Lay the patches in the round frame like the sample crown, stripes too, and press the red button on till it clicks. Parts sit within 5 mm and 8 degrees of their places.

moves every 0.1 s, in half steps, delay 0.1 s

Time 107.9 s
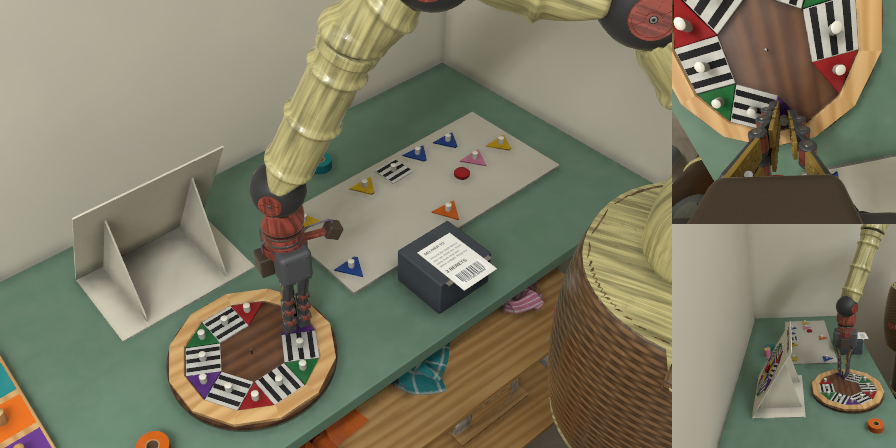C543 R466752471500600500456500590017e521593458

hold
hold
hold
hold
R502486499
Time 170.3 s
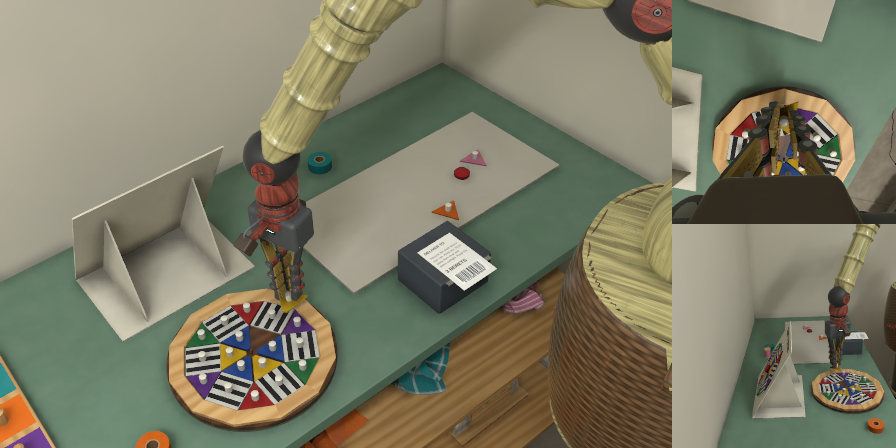C543 R459745472501600501580500439011e522590459

R450512445499514502500
R471506468499508502500
R489500488499504502500
hold
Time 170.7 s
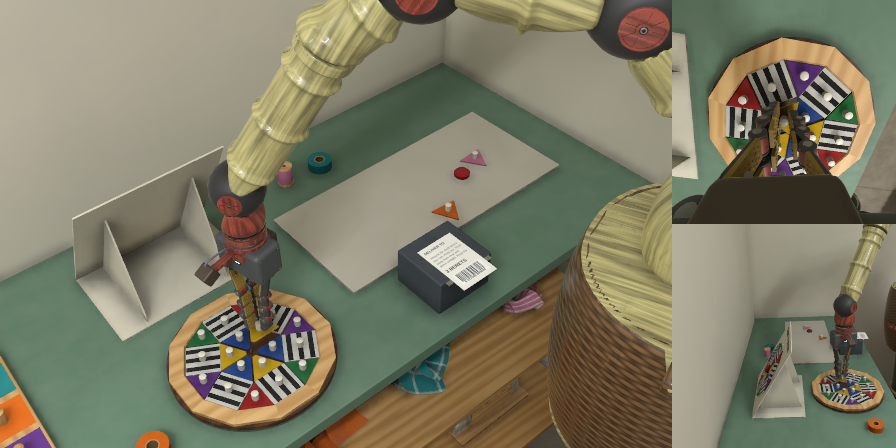C543 R453747466501600501576500435011e518595454

hold
hold
hold
hold
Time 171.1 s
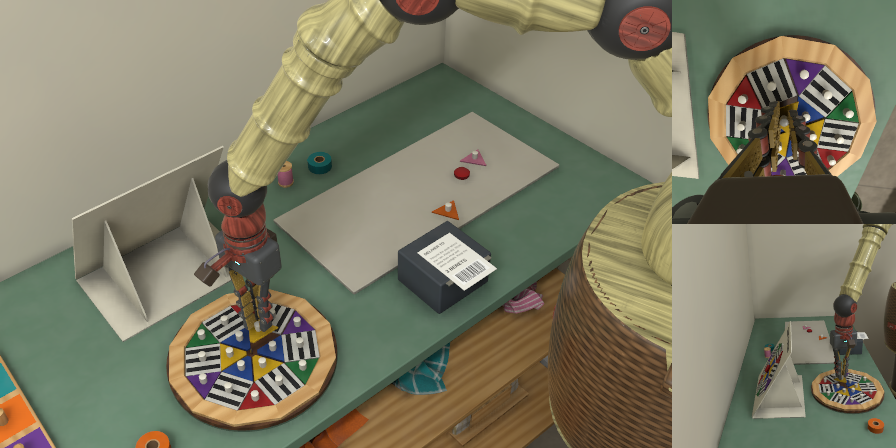C543 R453747466500600500576500435011e518595454

R502496501
R503496503
hold
hold
R504496501
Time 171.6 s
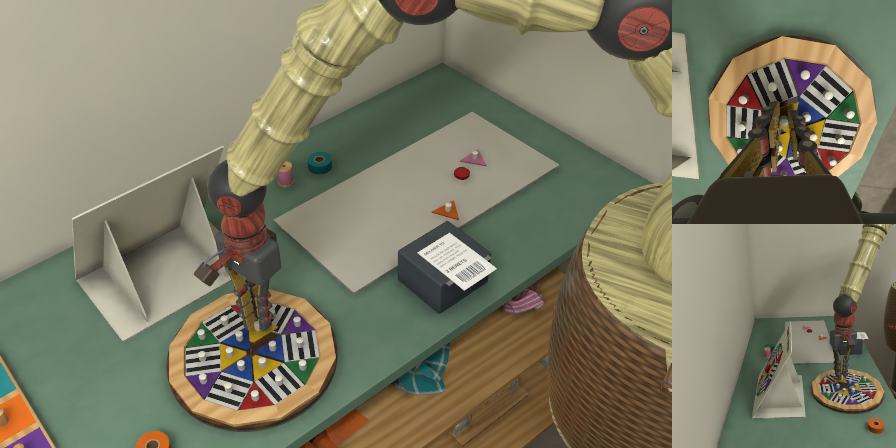C543 R453747467500600500576500435011e518595455

hold
R504502501
R502510501
R502518501
R502520499
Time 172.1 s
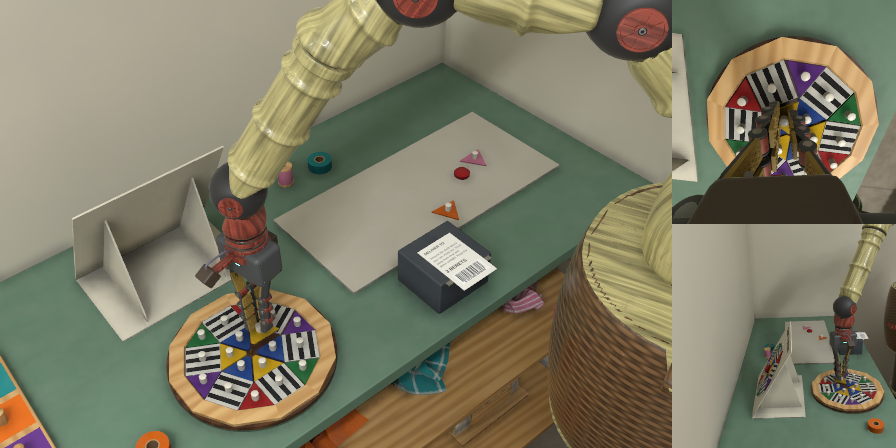C543 R453749467500600500576500435011e517597455

R504514501
R505506503
R505498503501500502513
hold
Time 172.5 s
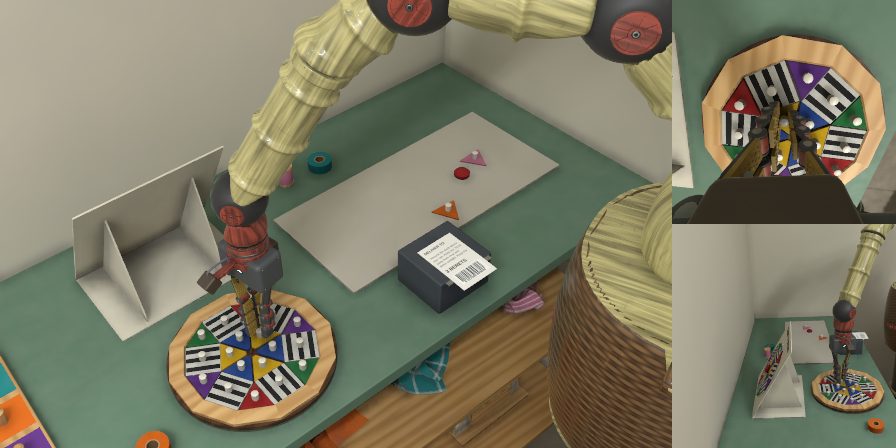C543 R454752467500600500576500435011e516598455

R502496501500500500500
hold
hold
hold
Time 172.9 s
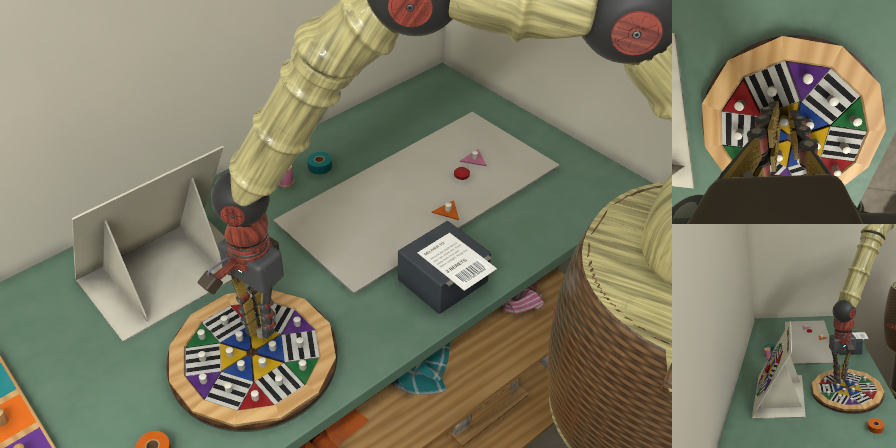C543 R453752467500600500576500435022e516598455

R504496499
hold
hold
hold
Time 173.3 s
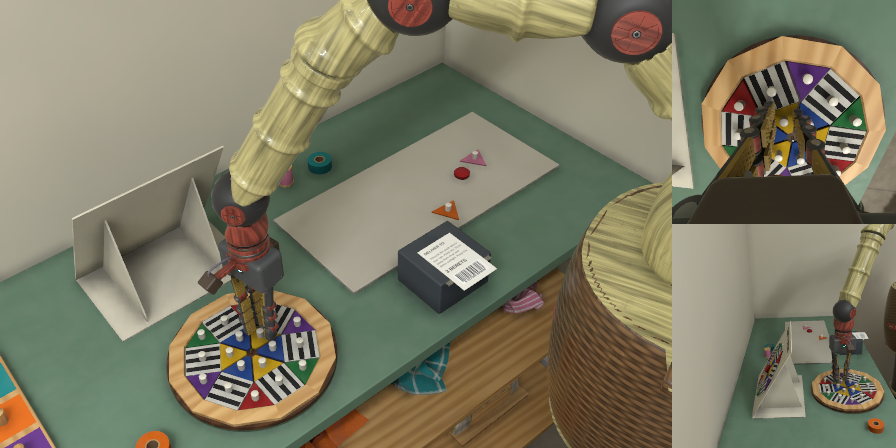C543 R454752467500600501576500435024e516598455

R502486501
R505474503
R511462510
R522458519500498500520
R542460543500494500500
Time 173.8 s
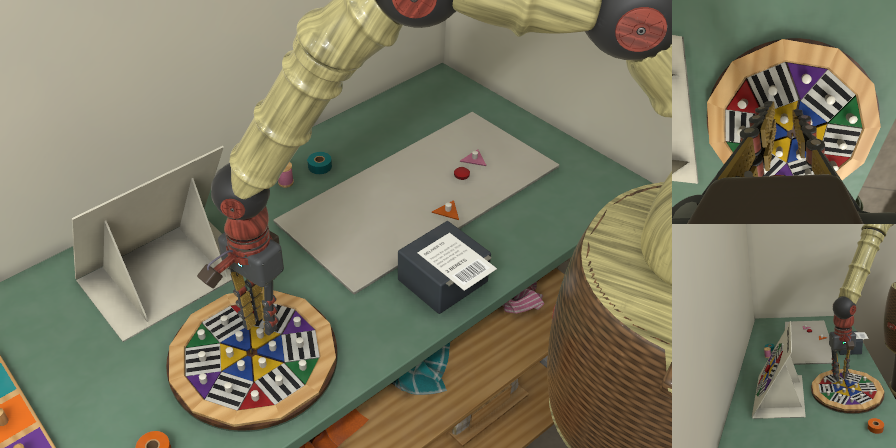C543 R455747468500600501576501435024e519593456

R563468566500490500500
R580480584499486498500
R588492593499486498500
R591498596500486500500
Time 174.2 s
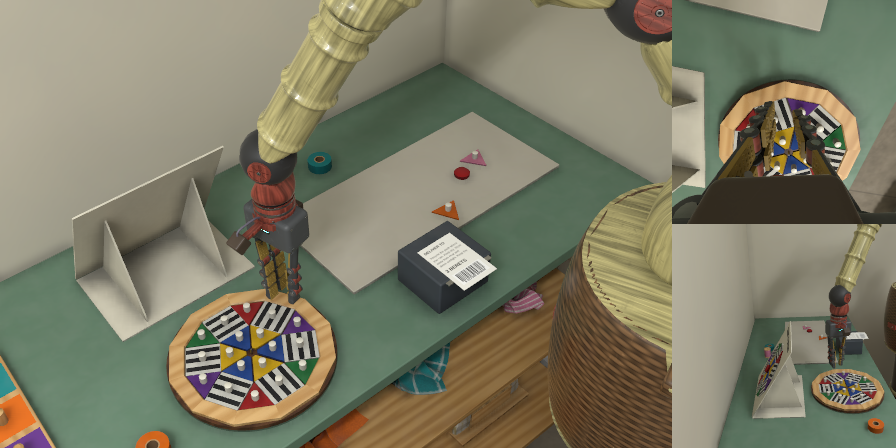C543 R470742485500600500582500442024e527586466

R591498596500486500500
R591496596501486498500
R589496596501486498500
R593498595502486499500
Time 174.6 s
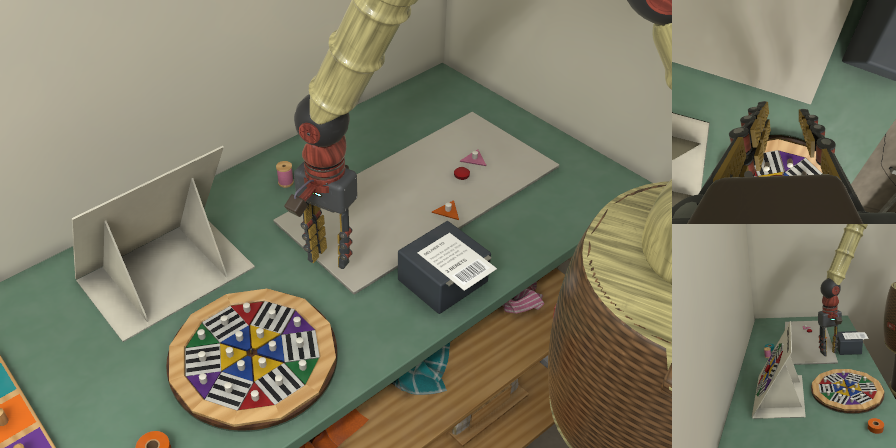C543 R487742503500600500586500450044e537583479

R591498596502486499500
R591498596502484499500
R590496598501484498500
R592496598501486498500
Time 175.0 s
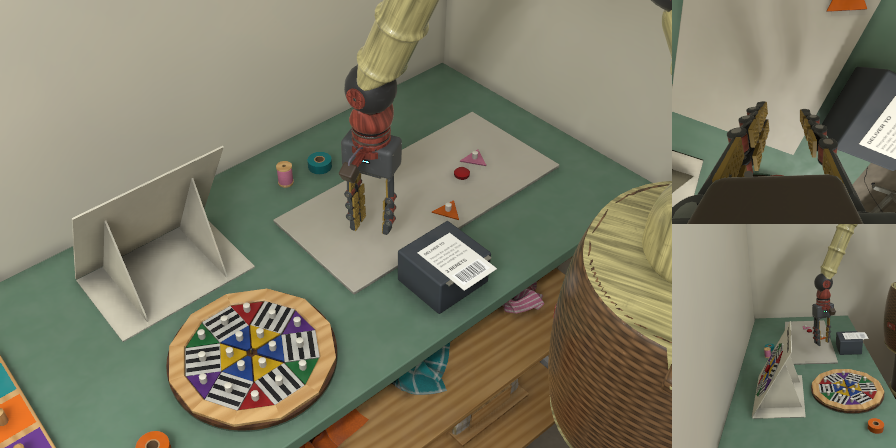C543 R508742526499600500592500461044e548582492

R592498598501486498500
R591498596502486499500
R589500596502486499500
R589506596502486499500
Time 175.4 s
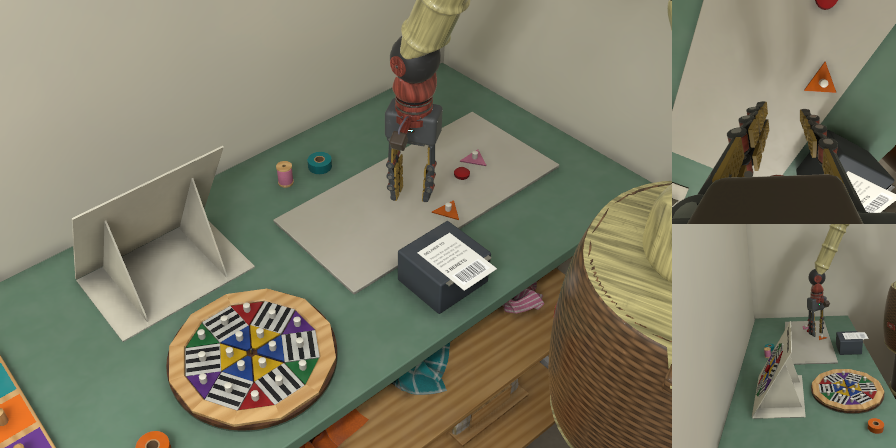C543 R524742544499600499595501469044e560583504

R589514594501486498500
R581518588501486498500
R570520577501488498500
R549516553502492499500
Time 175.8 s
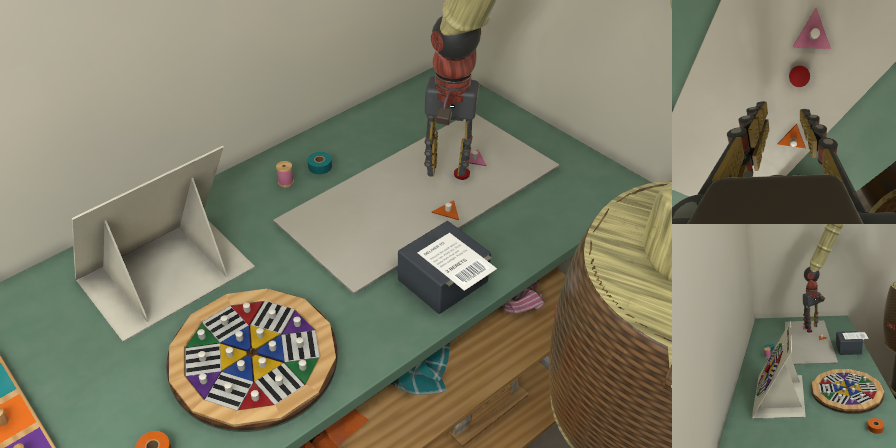C543 R544746565500600499598500480044e570588516

R528510530504496499500
R511502512
hold
R499496498
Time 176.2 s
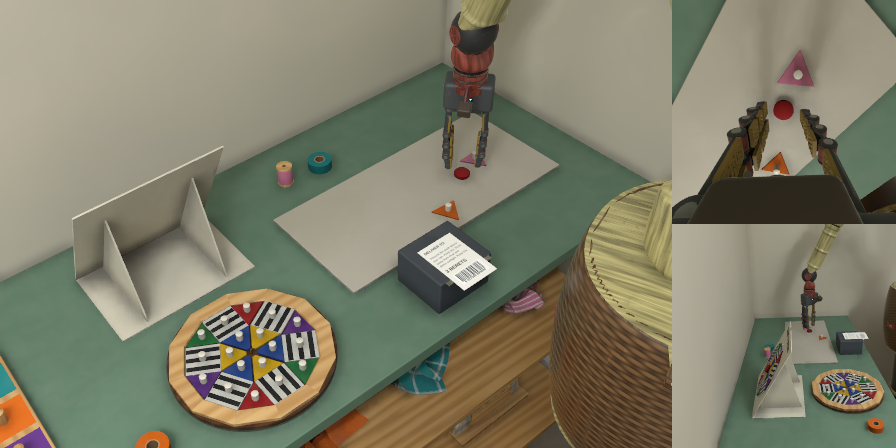C543 R548748569500600500598500481044e572590518

hold
hold
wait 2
R499496496
hold
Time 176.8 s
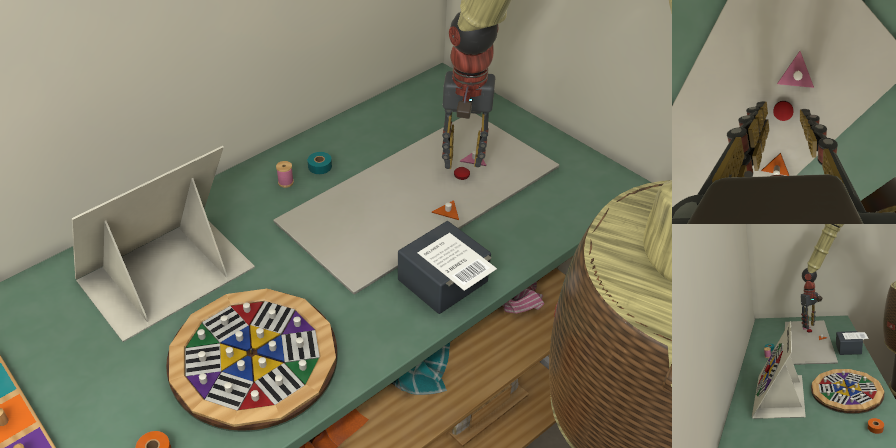C543 R548748569500600500598500481044e572590518

hold
R501496496
hold
R501500498
R501510498
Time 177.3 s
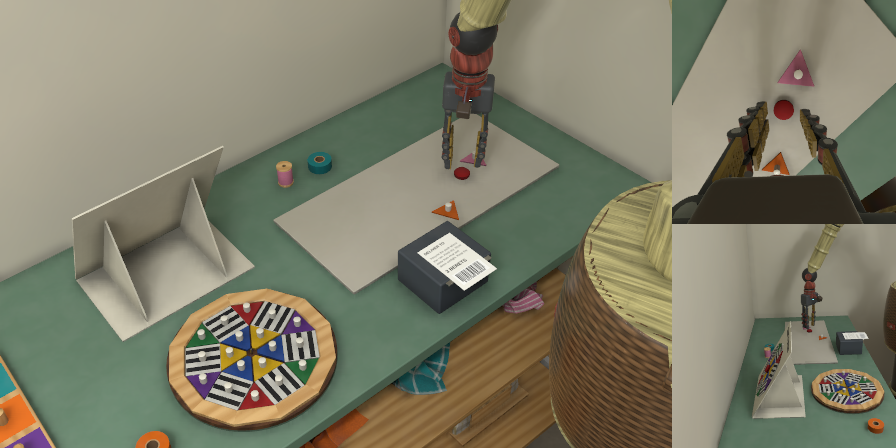C543 R547749569500600500598500481044e572590518

R501520496
R501526496
R499522496500500500477
R501514496
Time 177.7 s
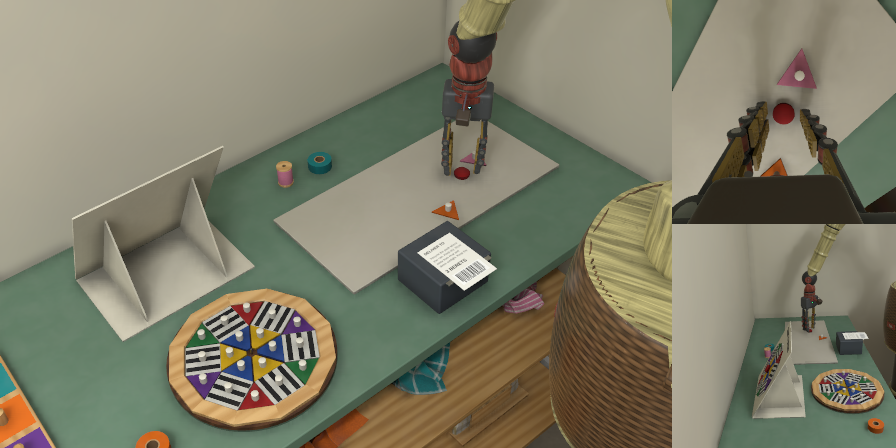C543 R547754569500600500598500481044e571594520

hold
R501498498
hold
hold
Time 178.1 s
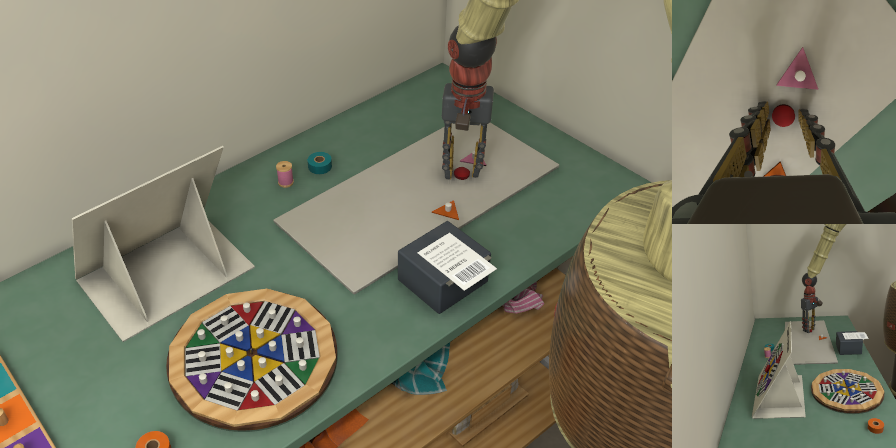C543 R547754569500600500598500481030e571595520

hold
hold
hold
R501484498
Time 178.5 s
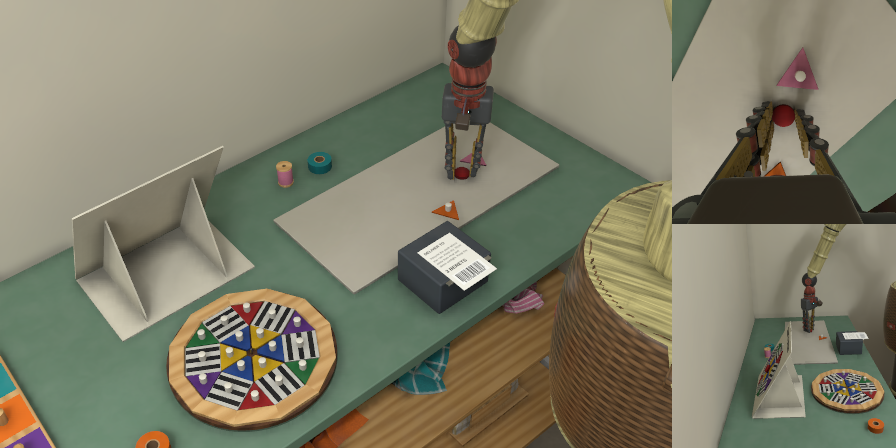C543 R547754569500600500598500481029e571595520

R499468496
R493454487
R481448474500498500500
R458452451500496500500
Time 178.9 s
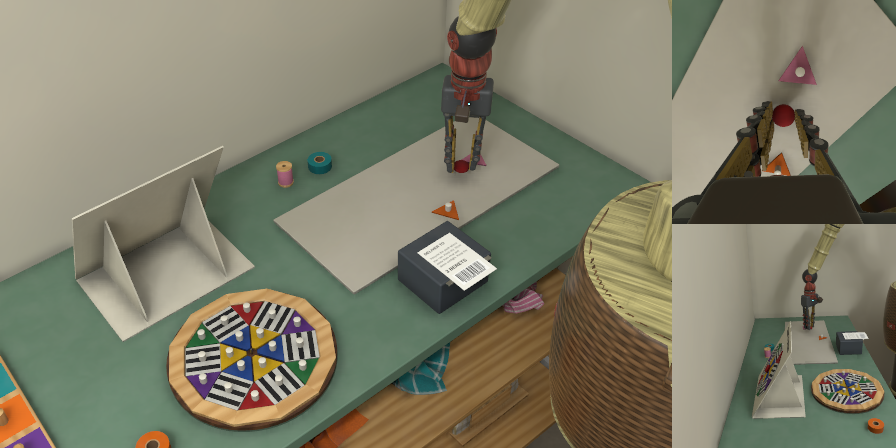C543 R546747567500600501598500482029e571588516

R437462426500494500500
R421478405498492499500
R411490397498490501500
R408496394498490501500
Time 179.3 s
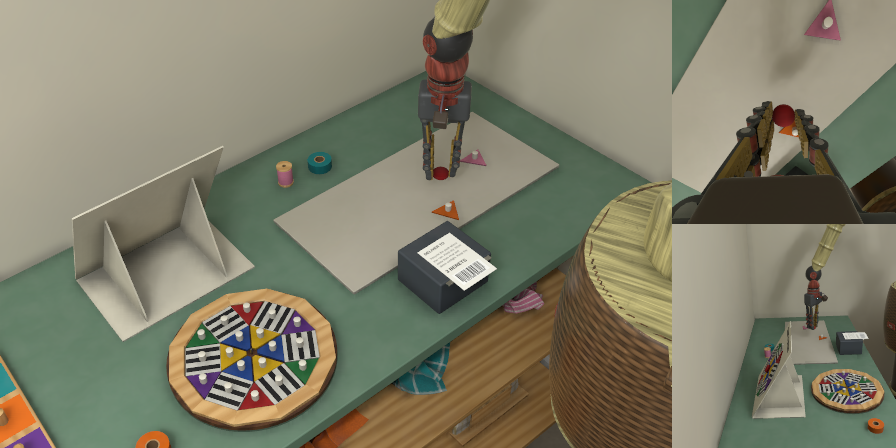C543 R530742549501600501599499487029e561583505

R408498394498490501500
R407496392499490502500
R407496392499492502500
R409498391499492502500
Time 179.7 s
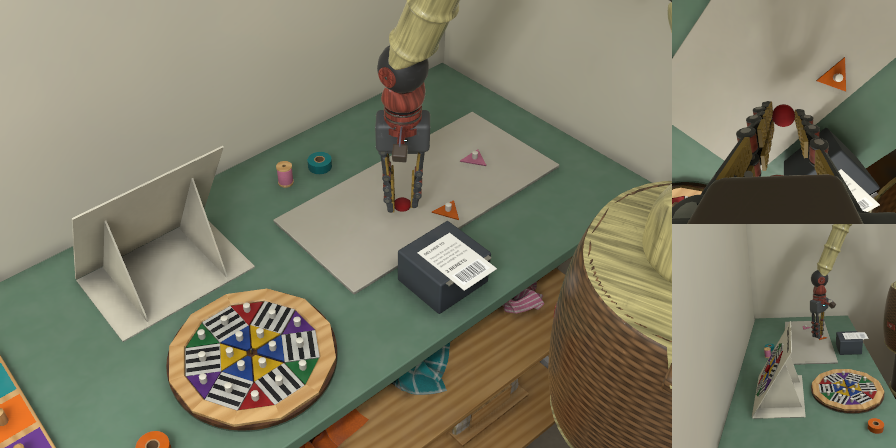C543 R508742524501600501600499495029e549581492

R408498394499490502500
R408498394499490502500
R408498394498492501500
R408498394498492501500
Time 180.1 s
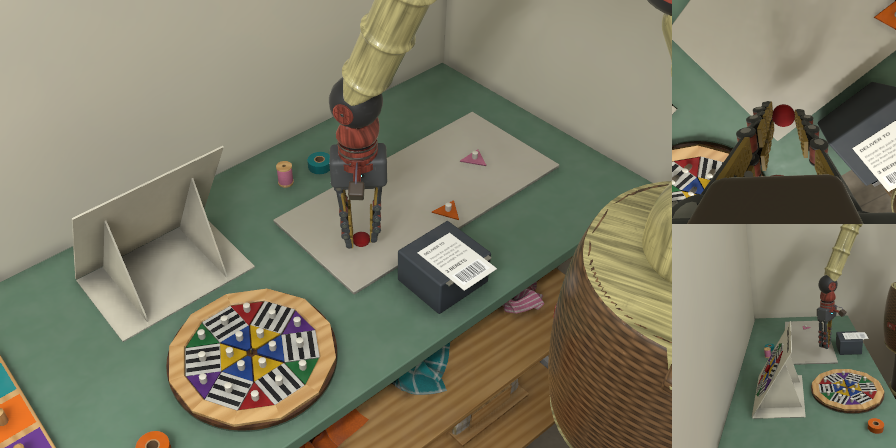C543 R488742501501600501600499501029e537582478

R408496394499490502500
R409498396497490503500
R409500396497492503500
R407506396499492502500
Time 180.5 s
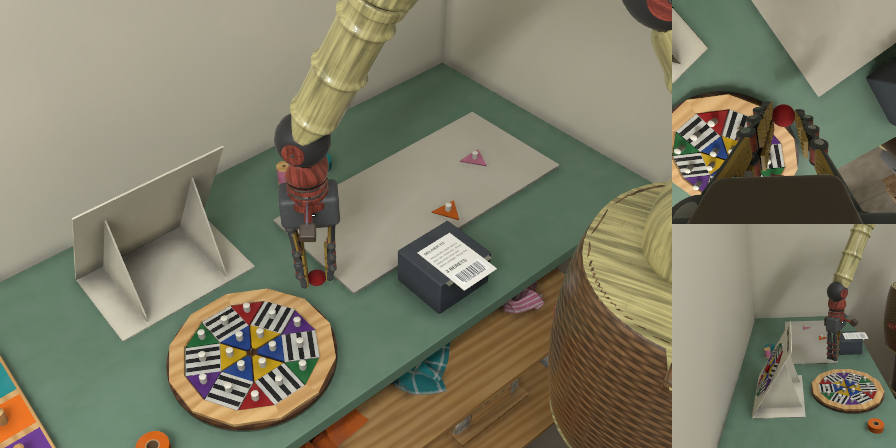C543 R471742482501600501600499507029e527586464

R409514396499490502500
R415520404498492501500
R429522417499492502500
R450516443
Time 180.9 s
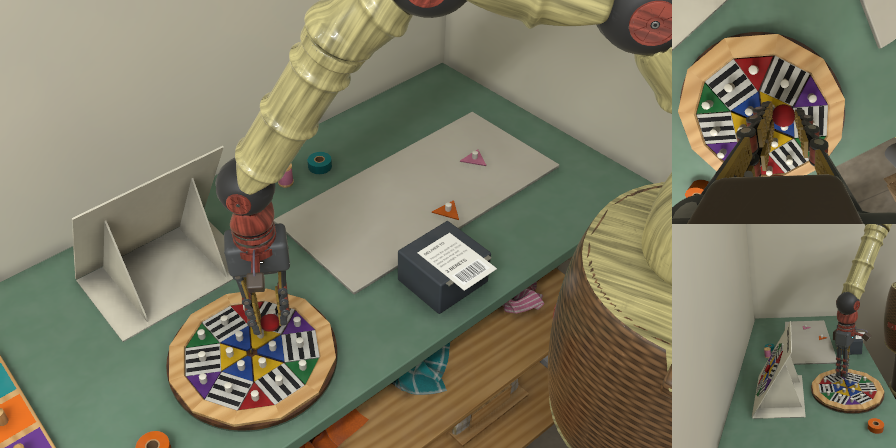C543 R453747462501600501599499513029e518594451

R472508466497498503500
R488502487
R498498499
hold
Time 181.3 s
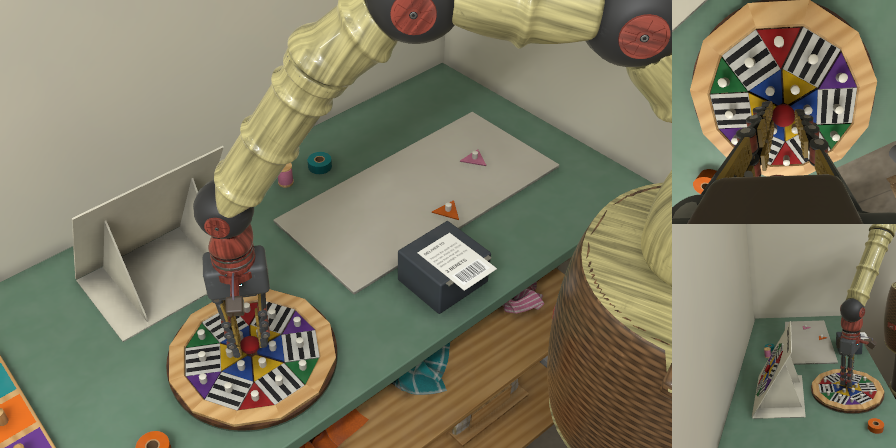C543 R449748457500600500599500514029e516597449

hold
hold
hold
R502496501
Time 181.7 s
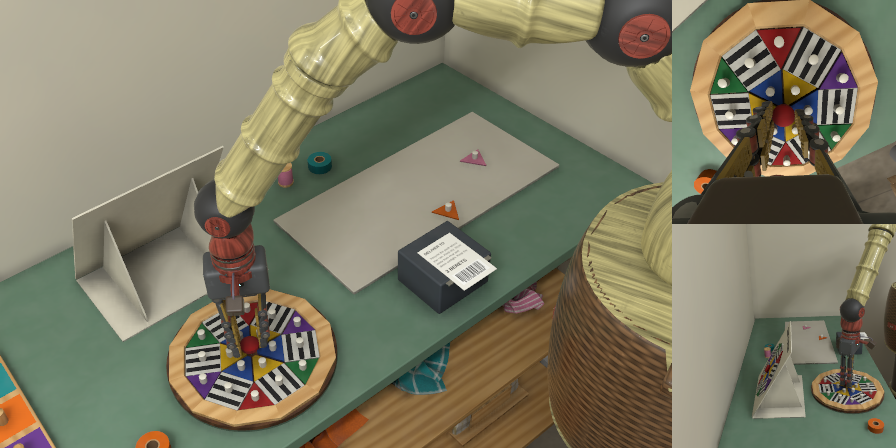C543 R449748457500600500599500514029e516597449

R505496503
hold
hold
hold
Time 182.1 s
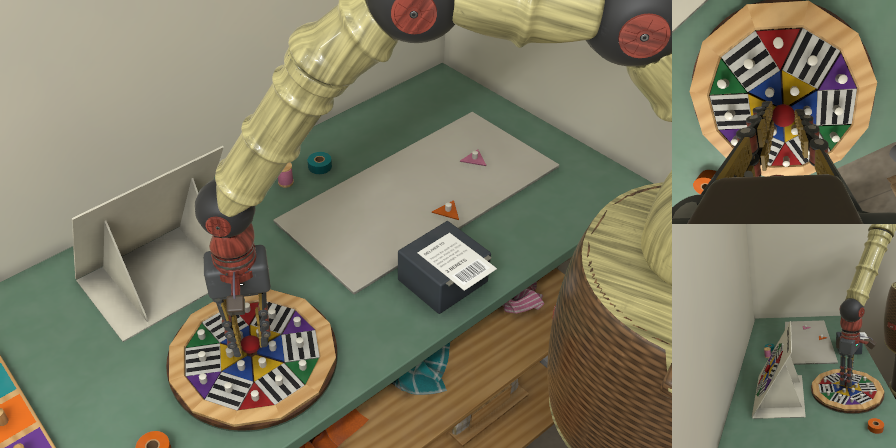C543 R450748457500600500599500514029e516597449

R502500501
R502504501
R502508501
R502508501
R502506501
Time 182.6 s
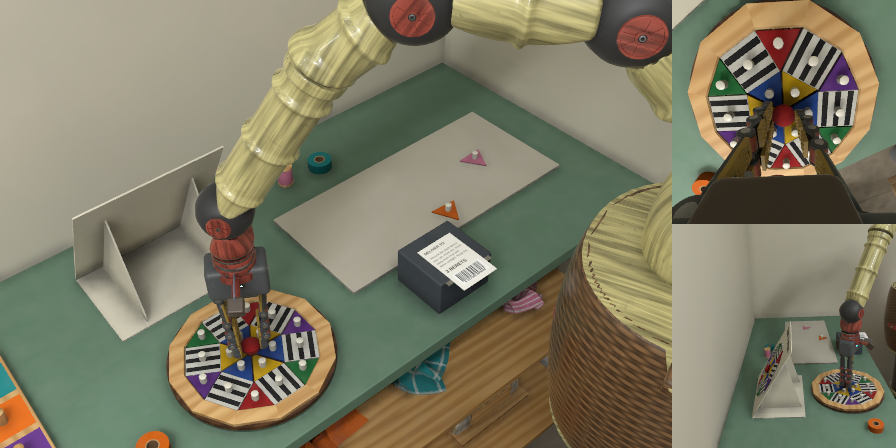C543 R449750458500600500599500514029e515599450

R504506499
R504508499
R504510499
R502512501
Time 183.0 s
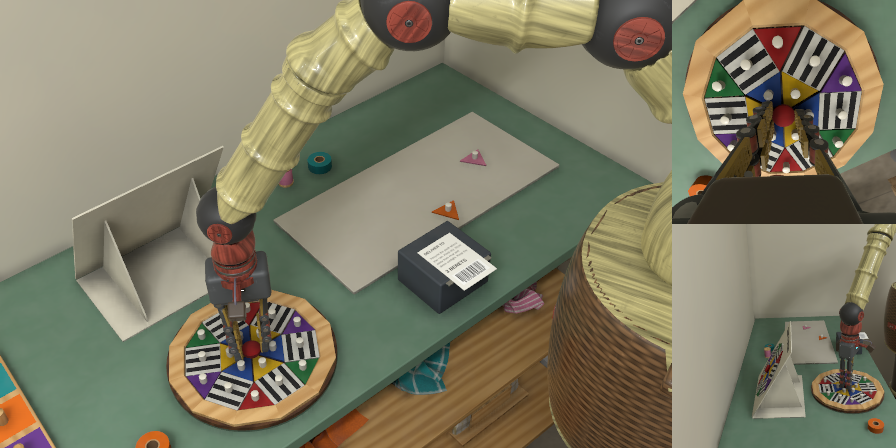C543 R450752458500600500599500514029e514600450

R502516501
hold
hold
R504506501
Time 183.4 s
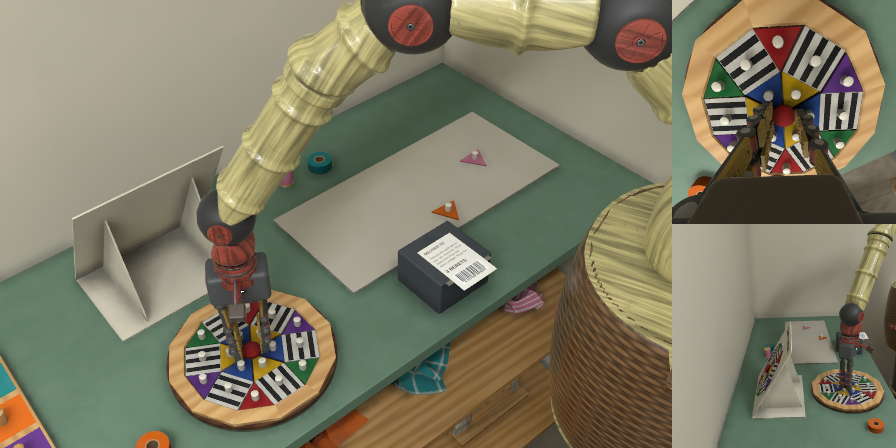C543 R449752458500600500599500514029e514601450

R504498501
R504494501
R504492501
hold
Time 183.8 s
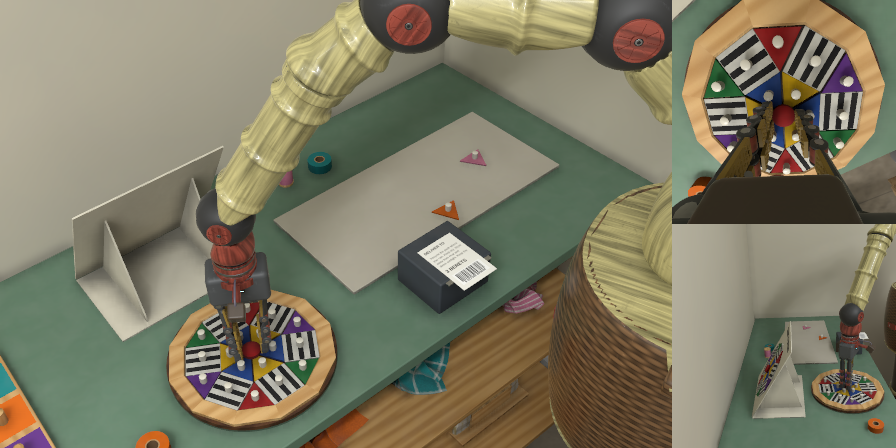C543 R449752458500600500599500514029e515600450

hold
R502492501500498500510
R502492501500498500503
R502490501
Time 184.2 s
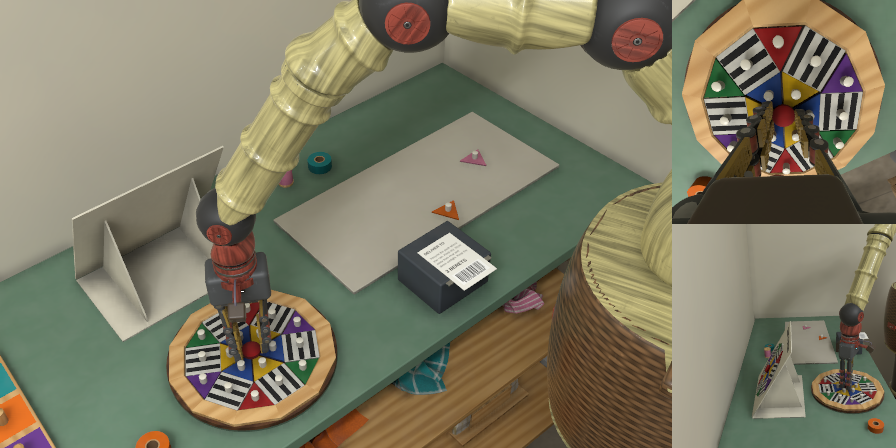C543 R449752458500600500599500515029e515600450

R502486501
R502472499
R504456499
R502434501500500500528
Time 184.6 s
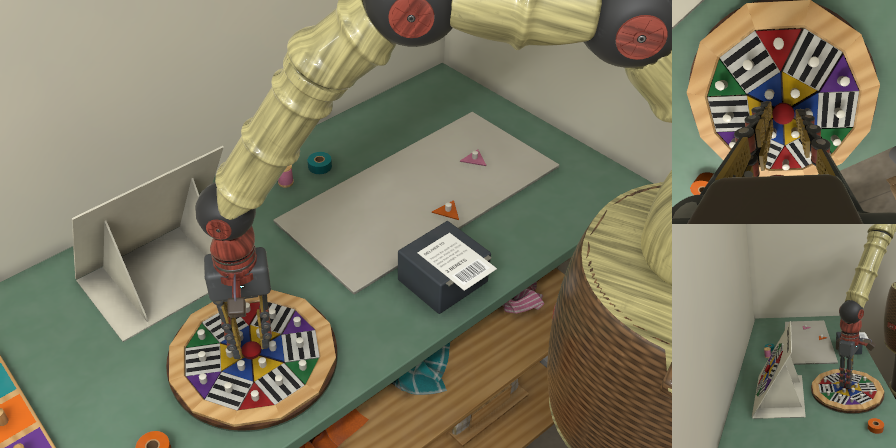C543 R450746458500600500599500515032e516596450

R503414503
R501400510
R500392516
R498392525
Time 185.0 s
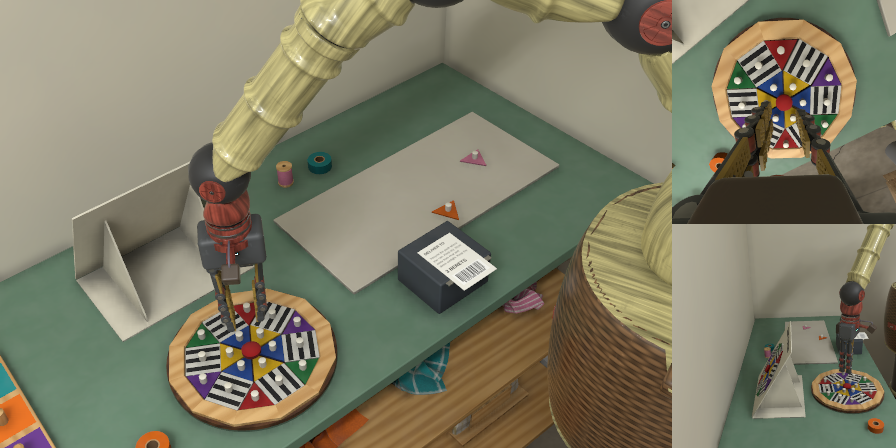C543 R449728459499600500599501515034e523583450

R496396530
R496406532
R499424529
R499444521
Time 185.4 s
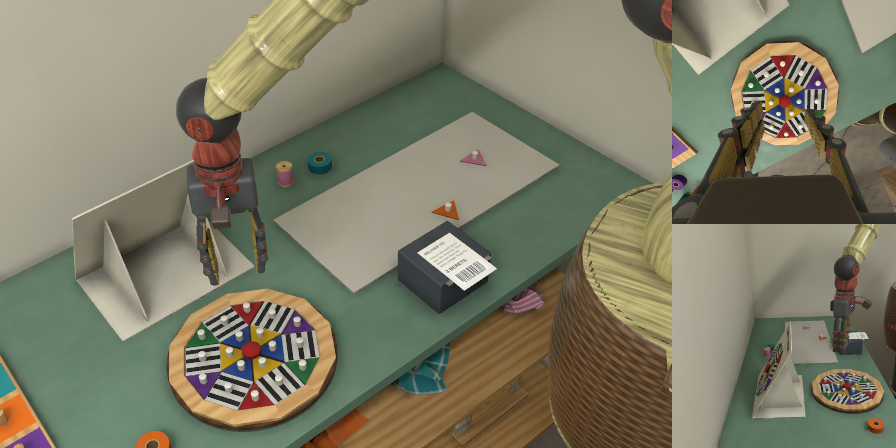C543 R448708466500600500599500515060e530574452

R502464514
R502482508
Re486498502
hold
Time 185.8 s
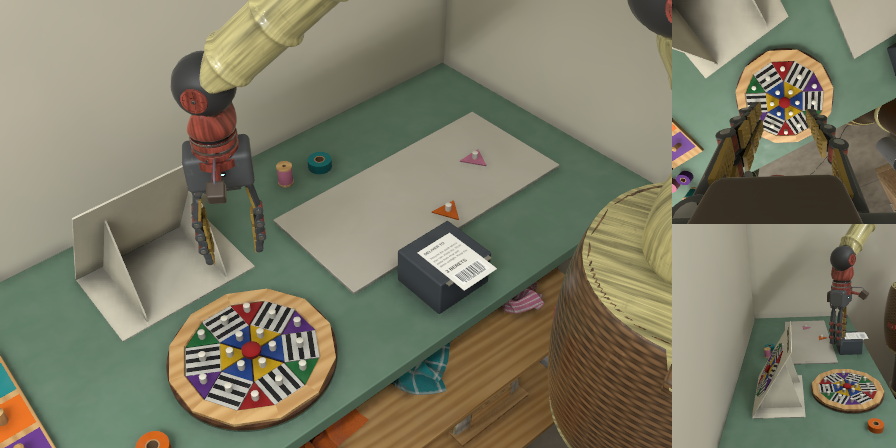C543 R448705467500600500599500515060e531572452

hold
hold
hold
hold
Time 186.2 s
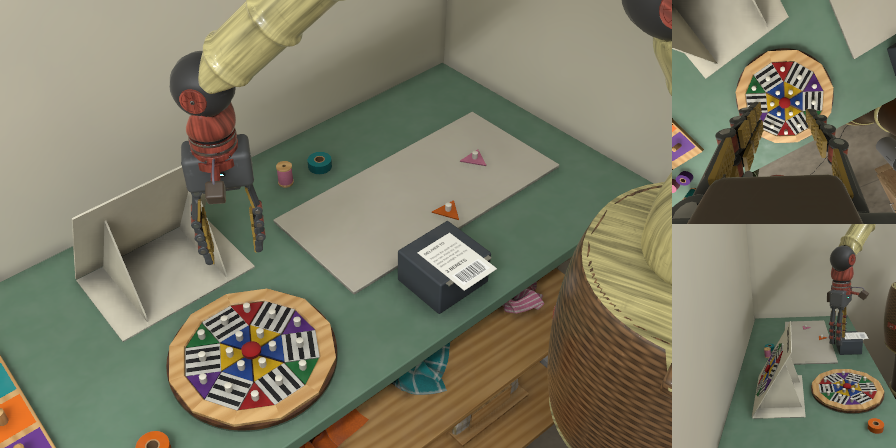C543 R448705467500600500599500515060e531571452

hold
hold
hold
hold
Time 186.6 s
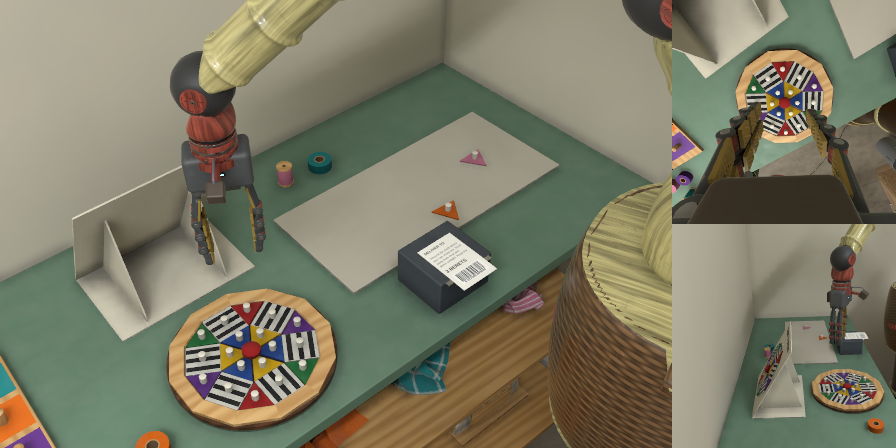C543 R448705467500600500599500515060e531571452

hold
hold
hold
hold
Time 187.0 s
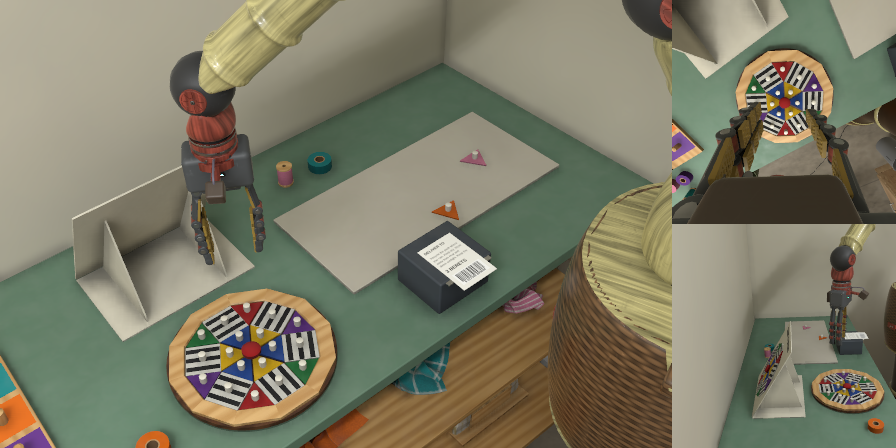C543 R448705467500600500599500515060e531571452

done
